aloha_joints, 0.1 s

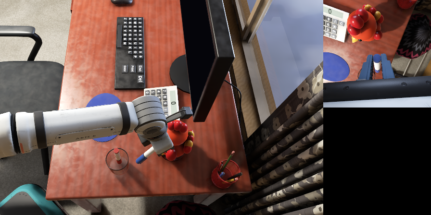R joints 30 37 68 2 63 -10, 653 -335 1007, 19 -7 -98, -36 -93 0, 15. Torso joints 415. Camera 422 -492 1752, 38 27 -89, 67 -74 6
[0.526, 0.638, 1.192, 0.039, 1.107, -0.170, 0.14, 0.415]

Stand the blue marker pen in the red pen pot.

[0.559, 0.683, 1.098, 0.047, 1.011, -0.111, 0.06, 0.415]
